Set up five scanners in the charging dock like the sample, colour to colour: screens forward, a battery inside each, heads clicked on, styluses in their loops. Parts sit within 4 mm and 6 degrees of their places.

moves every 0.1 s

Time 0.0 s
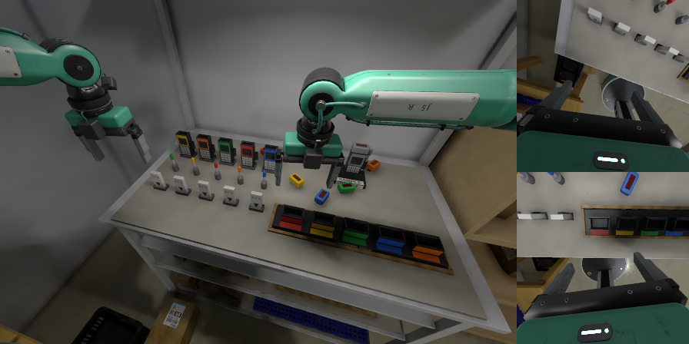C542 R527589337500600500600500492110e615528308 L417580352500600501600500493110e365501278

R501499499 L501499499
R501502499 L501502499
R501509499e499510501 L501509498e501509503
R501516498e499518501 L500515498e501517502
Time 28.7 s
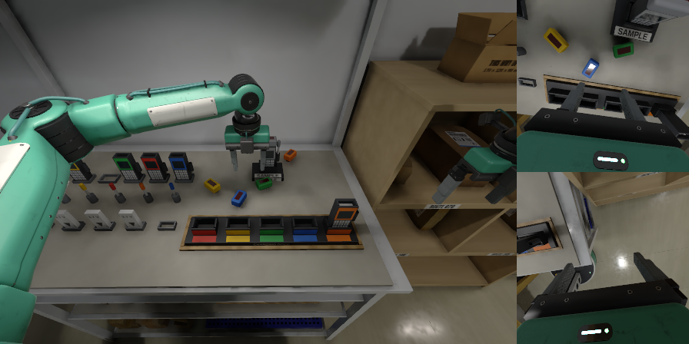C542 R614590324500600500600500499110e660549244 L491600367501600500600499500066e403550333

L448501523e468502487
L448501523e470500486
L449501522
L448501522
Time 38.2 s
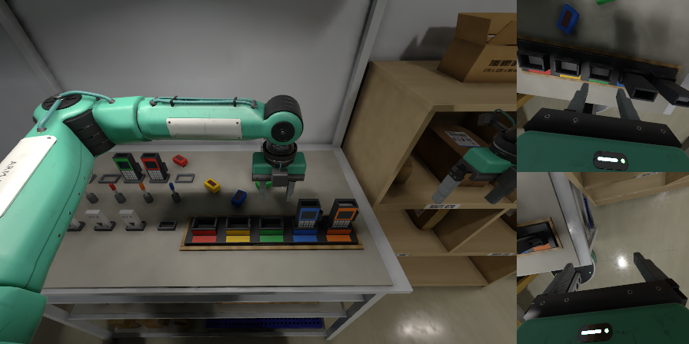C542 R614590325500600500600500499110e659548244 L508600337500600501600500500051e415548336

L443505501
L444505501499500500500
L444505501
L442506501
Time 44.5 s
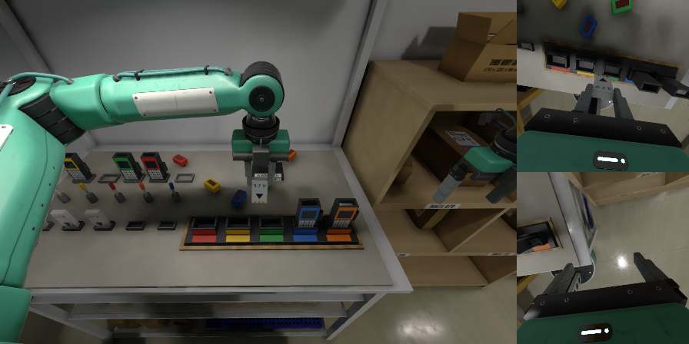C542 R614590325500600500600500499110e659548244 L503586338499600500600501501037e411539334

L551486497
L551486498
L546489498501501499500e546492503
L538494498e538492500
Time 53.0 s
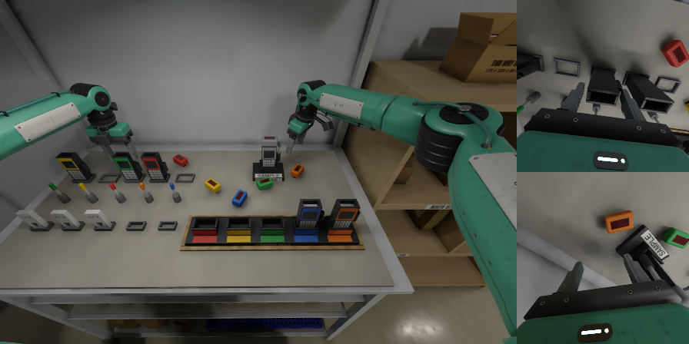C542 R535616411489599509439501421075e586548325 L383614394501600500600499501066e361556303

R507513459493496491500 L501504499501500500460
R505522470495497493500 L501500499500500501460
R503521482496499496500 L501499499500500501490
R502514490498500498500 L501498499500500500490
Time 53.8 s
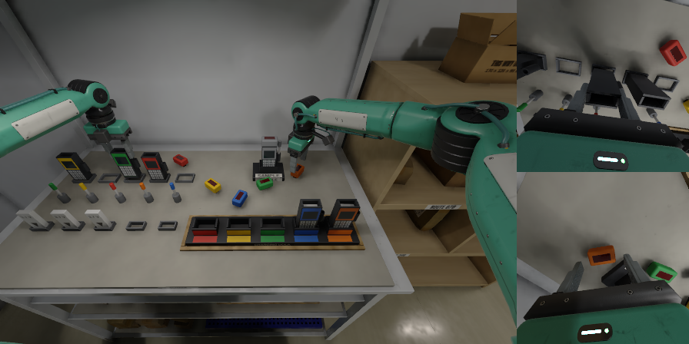C542 R537626397500600500442500418075e591547323 L384609394500600500600500501051e361555303

L507447496e504480502
L512445493e505480503
L518447491e506482504
L524452489
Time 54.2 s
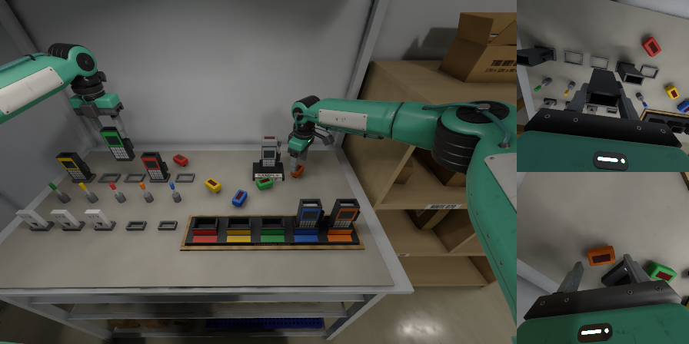C542 R537625397500600500442500418075e591547323 L388587392500600500600500501051e362546303

L533466485
L542480481
L549492477
L552499476e505497505
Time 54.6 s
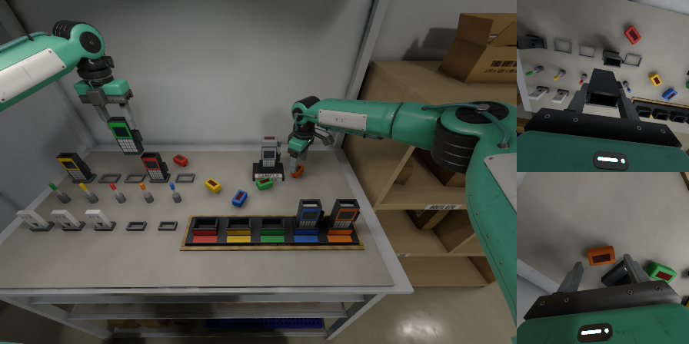C542 R537626397500600500442500418075e591547323 L404578385500600500600500501051e363544303

L554504475
L555505475
L554506475
L554506475e513497513
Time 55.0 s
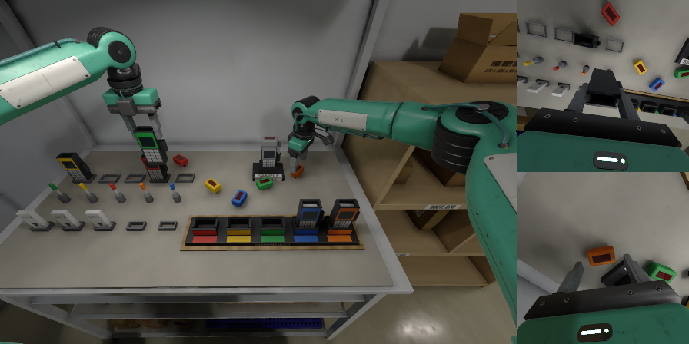C542 R537626397500600500442500418075e591547323 L426580374500600500600500501051e365543306

L553506476
L553505476
L554506476
L554506476
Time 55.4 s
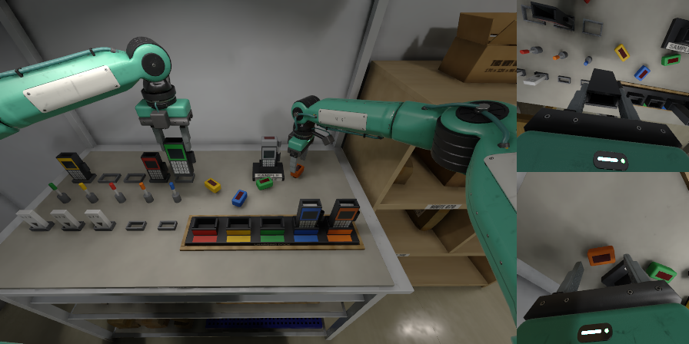C542 R537625397500600500442500418075e591547323 L448583365500600500600500501051e372542313

L553506476e526497521
L553505475e529495521
L553505475e533496522
L553505475e535498522
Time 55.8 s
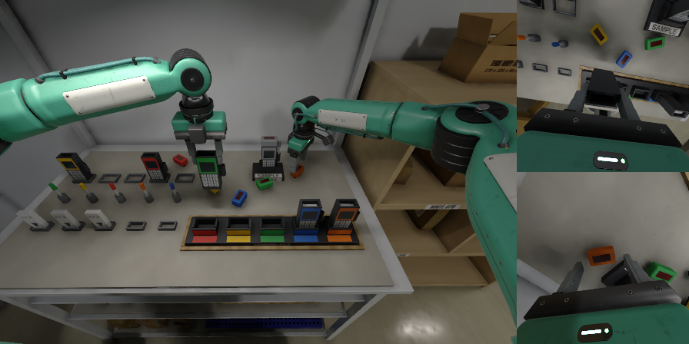C542 R537626397500600500442500418075e591547323 L470586355500600500600500501051e384540321

L553505475e539499522
L554506475e541498521
L553506475e543497519
L551506476
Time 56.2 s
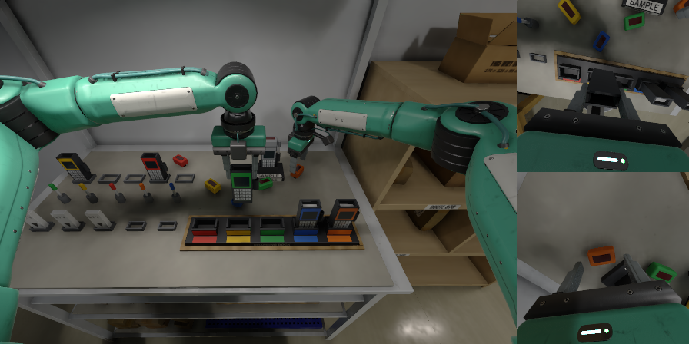C542 R537626397500600500442500418075e590547323 L492589344500600500600500501051e401539330

L545507478
L538508482
L525509488
L514508493
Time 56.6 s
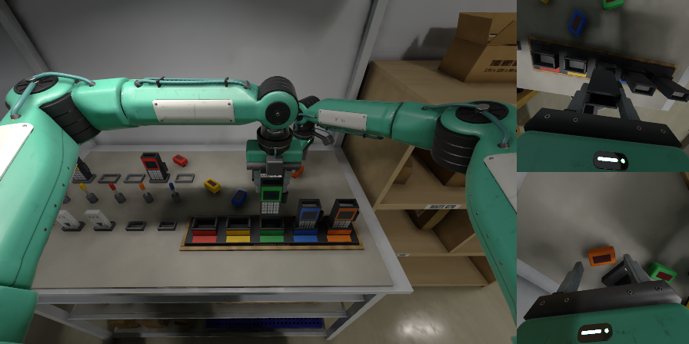C542 R537626397500600500442500418075e590547323 L508593337500600500600500501051e416540334

L505504496
L501501498501500500500
hold
hold
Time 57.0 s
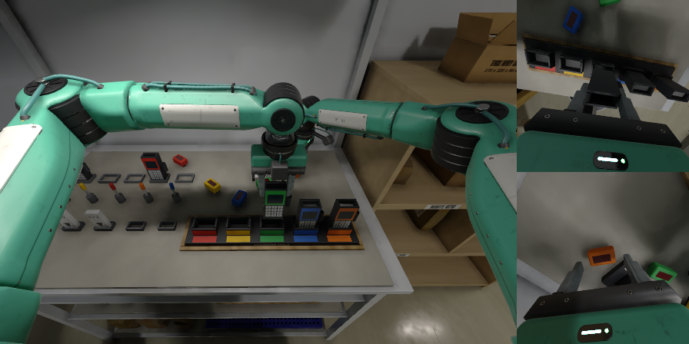C542 R537626397500600500442500418075e590547323 L510594336500600500600500501051e418540335

hold
hold
R499499500
L498499500
hold
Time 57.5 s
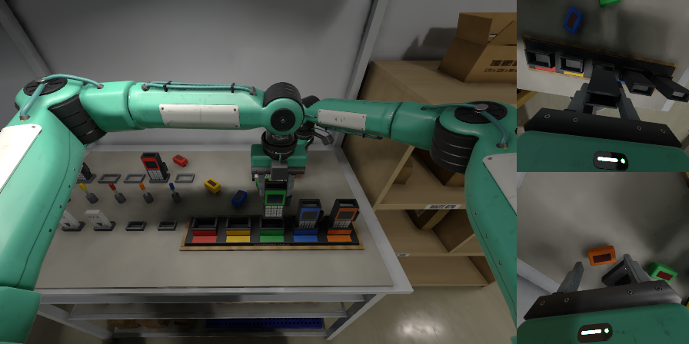C542 R537626397500600500442500418075e590547324 L510594336500600500600500501051e417540335

L499499499
hold
hold
R501506499 L500507498
R501513499499499500500 L500515497500501499500
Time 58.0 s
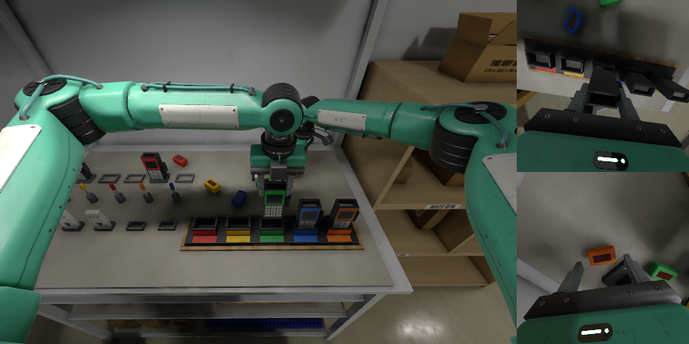C542 R537627397500600500442500418075e590548324 L510595336500600501600500501051e417541335

R501520499 L500520498
R500521499 L500520498
R500517499 L500521498
R500510499501500500460 L500522498e502510501
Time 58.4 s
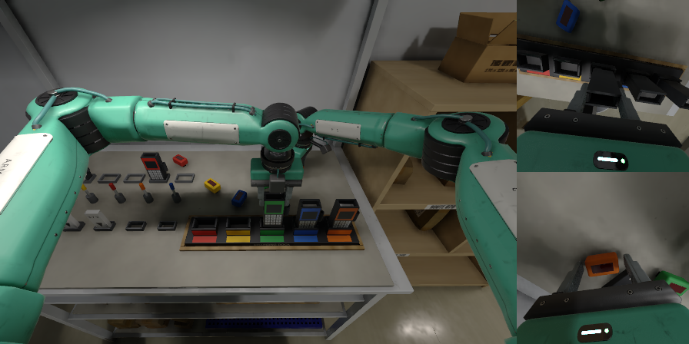C542 R537635397500600499443499418075e589553324 L510604336500600500600500500052e417546336

R500504498501500500460 L500519498
R501501498500500500460 L500513499500500500512
R500498499500500500490 L500506499
R500499499500500500490
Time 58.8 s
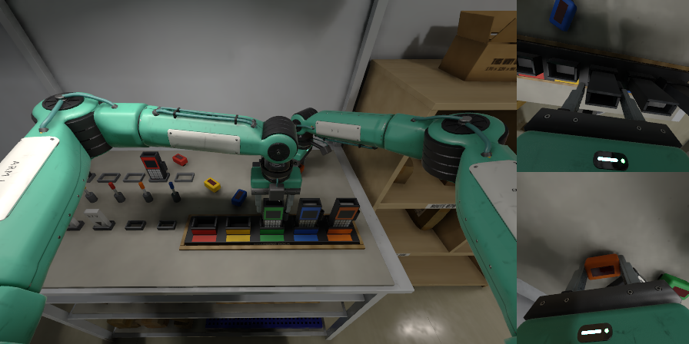C542 R537635397500600500443500418054e589553324 L510610336500600500600500500064e417548336

R500499499500500500490
R500497499
R499489499
R500479498 L500498499
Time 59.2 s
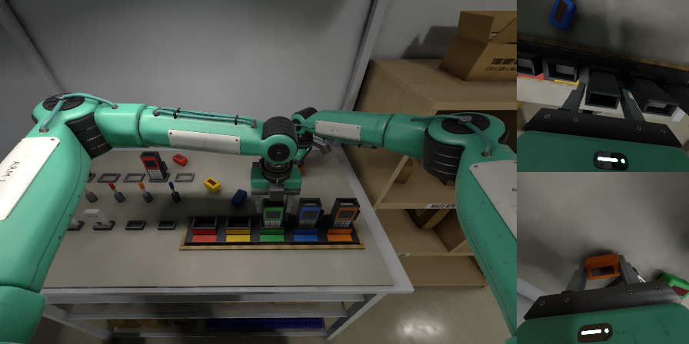C542 R537634397500600499443500418054e589552324 L510610336500600500600500500064e417548336

R500469497500499500500 L500492499
R501464495500497500500e502479498 L499484498
R502469491500493500500e506483497 L497474499
R504478487500488500500e510489496 L492469499
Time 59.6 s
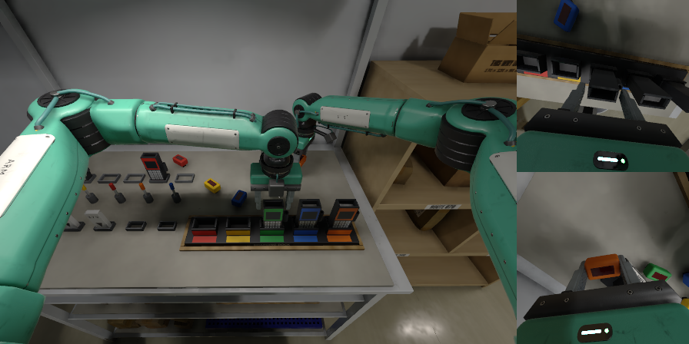C542 R538622395500600500447500415054e592545323 L509605336501600500600499500064e417545335

R505485483500484500500 L480477500
R506486481500481500500 L466487500500500500488
R506487479500480500500 L453498501
R505488479499480499500 L447503501
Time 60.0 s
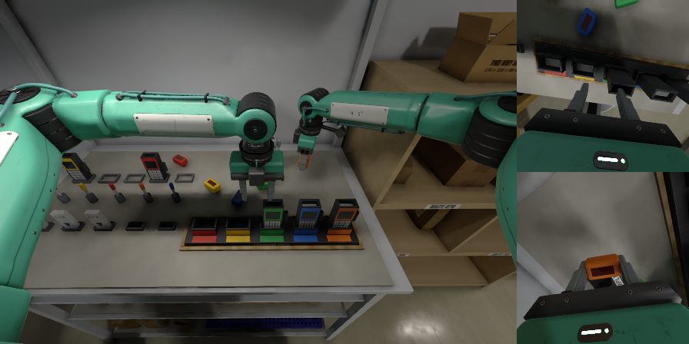C542 R540616388500600500471500404054e600541319 L496599337501600500600499500052e403543331

R505488479499480499500 L444506501
R504487480500481500500 L444506501e450505474
R504487479500481501500 L443505501
R502488479499481500500 L445504501
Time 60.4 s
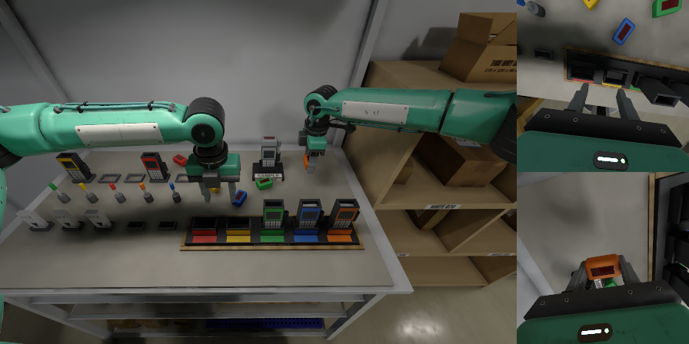C542 R542612380500600500500500400054e607538315 L473601338501600500600499500052e381546321

R501488479499480500500 L444505502
R500488480500480500500 L444506502
R501488479500480500500 L444505502
R501488479499480500500e508493494 L445505501e466506459
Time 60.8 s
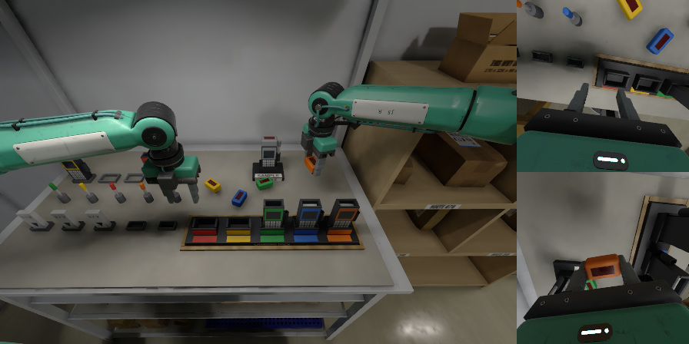C542 R542607371500600500529500404054e612536312 L449604339501600500600499500052e362550304

R501488479499481500500 L446505500e470505460
R501487478500481500500 L445505501e471506458
R502488477500481500500 L445506501
R503487476500480500500 L444506502
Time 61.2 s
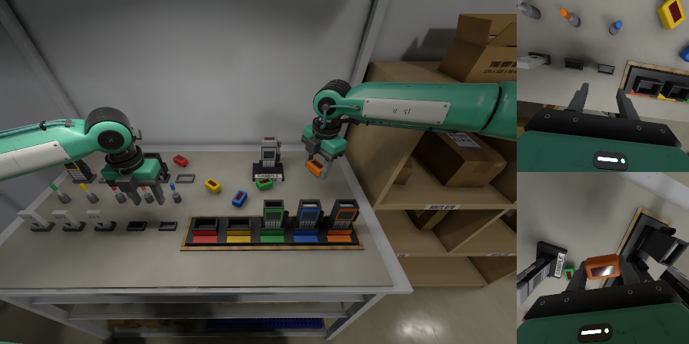C542 R542602363500600500555500417054e617533308 L425607340501600500600499500052e349554286

R505488476499480500500 L445506501
R506488476499480500500 L446505501500500501500
R508489476499481500500 L446505501
R509488477500481500500 L447505501
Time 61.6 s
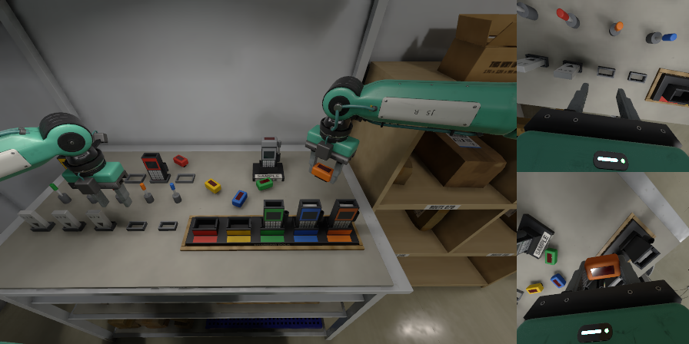C542 R544598353500600500577500436054e623532304 L402610341501600500600499500052e342556270

R511489478500481500500 L453507501
R512490478500480500500 L461508500
R513493479499480500500 L475508500
R514495481499481500500e513500487 L486507500
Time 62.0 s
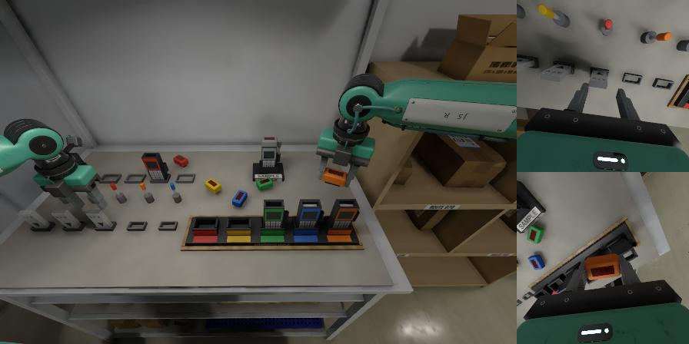C542 R549594344500600500592500461054e629532298 L385614342501600500600499500052e340558260

R514495482499481500500 L494504500
R514495483500481500500 L499500499
R513497485500482500500
R512500488500484500500
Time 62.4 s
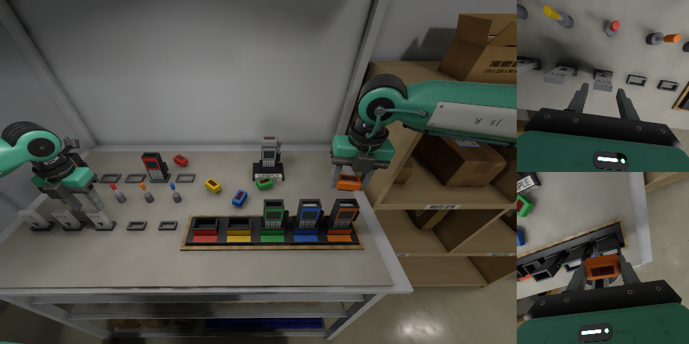C542 R554592337500600500599500487054e635532292 L383615342500600500600500500052e339558260

R508504492500488500500
R505506495500493500500
R503505497
hold
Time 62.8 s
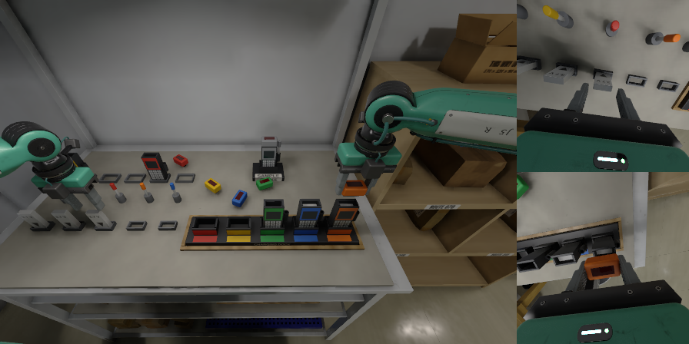C542 R556594335500600500600500500054e637534290 L383615342500600500600500500052e339558260

R501500498500500500500
hold
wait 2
L501499499
R502499499 L502499499
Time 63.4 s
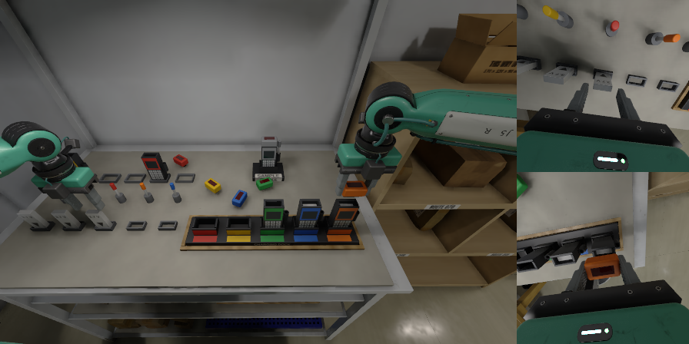C542 R556594335500600500600500500054e638535290 L383615342500600500600500500052e339558260

hold
hold
hold
R501507500
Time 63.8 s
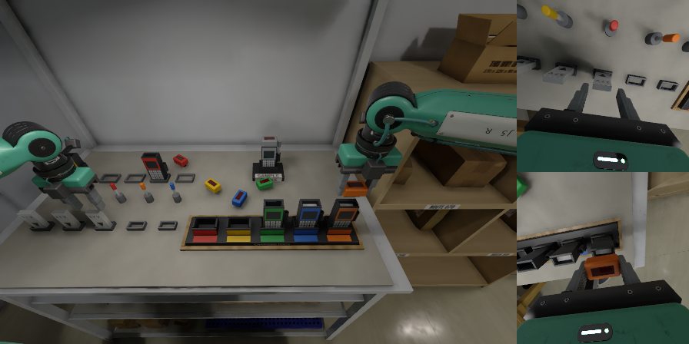C542 R557594335500600500600500500054e638535290 L384615342500600500600500500052e339558260

R501515500
R502519499e500506502
R502519499
R501518499
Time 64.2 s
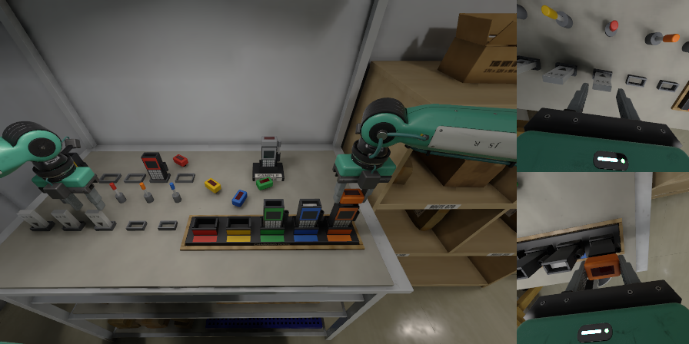C542 R557603335500600500600500500054e638537290 L384615342500600500600500500052e339558260

R501516499
R501514499
R501516499
R501516499
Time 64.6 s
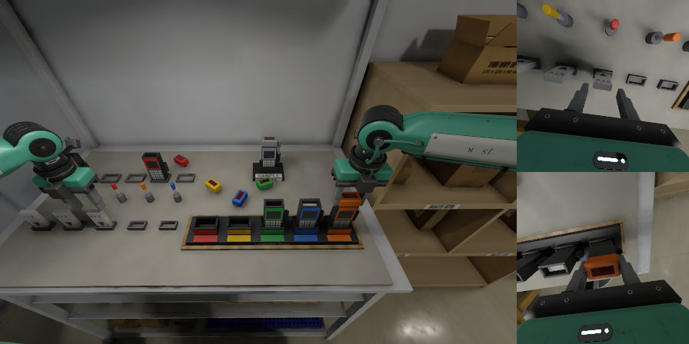C542 R557605336500600500600500500054e638539292 L384615343500600500600500500052e340558261

hold
hold
hold
R502506499 L501506499500499500500
R502501499500500499513 L500514499
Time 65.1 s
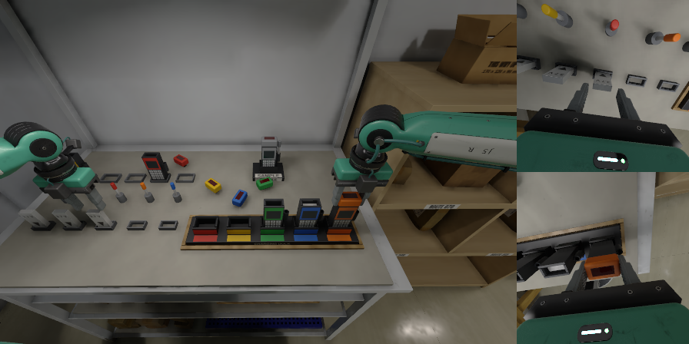C542 R557605336499600500600501500054e638539291 L384616343500600500600500501052e340558261

R501500499 L500515499
L500511498
R501498498500500500500 L501506497
hold
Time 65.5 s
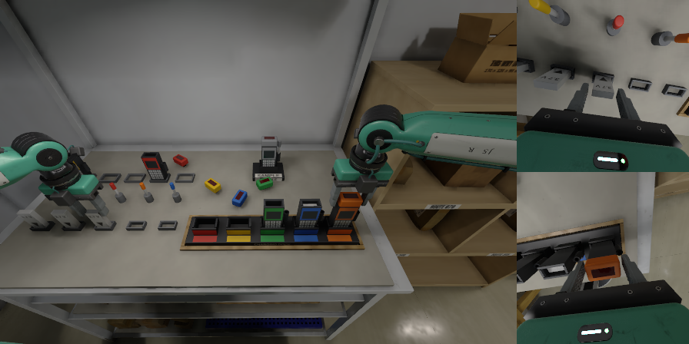C542 R557605335500600500600500500067e638539291 L383621342500600500600500501052e339559260

hold
L501499500500499500460
L501499500500500500460
L501499499500500500460
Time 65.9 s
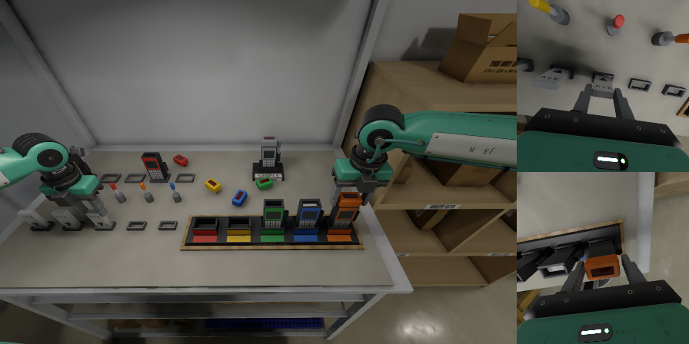C542 R557605335500600500600500500067e638539291 L383621342500600500600500501037e339559260

L501499498500500500490
R500498498 L500499498500500500490
R500492498 L500499499500500500490
R501483498 L500498499
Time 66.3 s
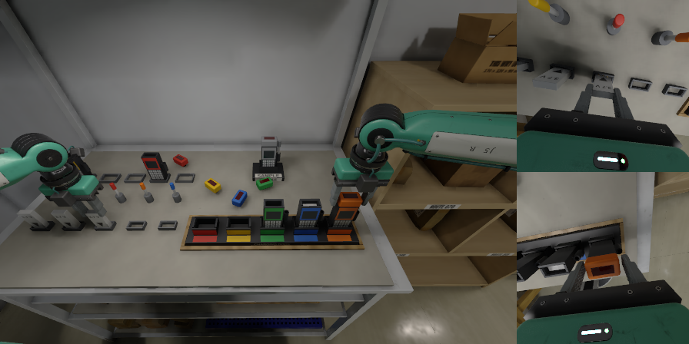C542 R557603335500600500600500500067e638538291 L383621342501600500600499501037e339559260

R504472496e501487494 L501492499
R507465491e504484489 L502484499
R512470482 L507474499
R517480476 L515468499
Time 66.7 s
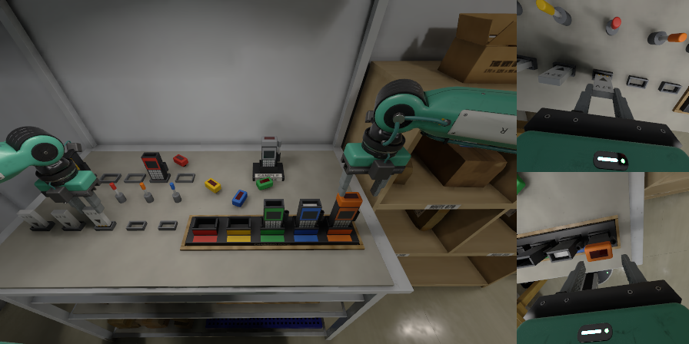C542 R559591332500600500600500500067e641533286 L384616342501600500600499501037e340558260

R517492479 L531471499
R512500485 L544479498
R506503493e503504496 L551485498e509490532
Re501500499 L553486498
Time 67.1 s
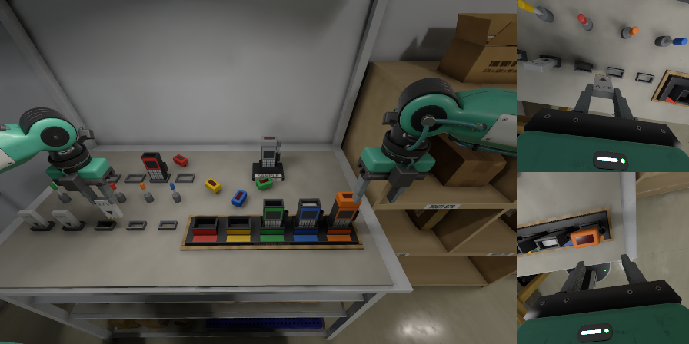C542 R564590326500600500600500500067e645534280 L400606341500600500600500501037e342556269

L554484498
L554485496
L553485496
L554485497500501500500
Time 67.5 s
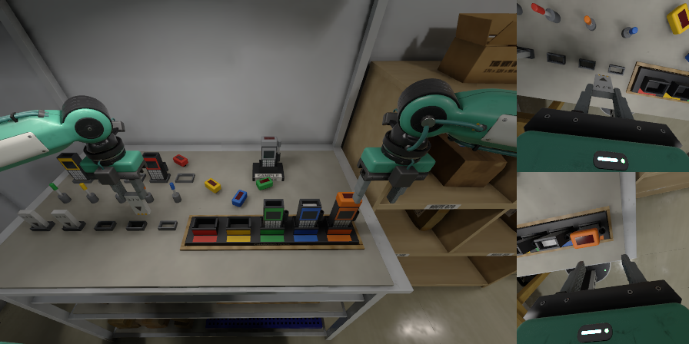C542 R564590325500600500600500500067e645534279 L423600340500600500600500501037e348552285

L555485498e527486544
L555486497
L553485497
L554485497
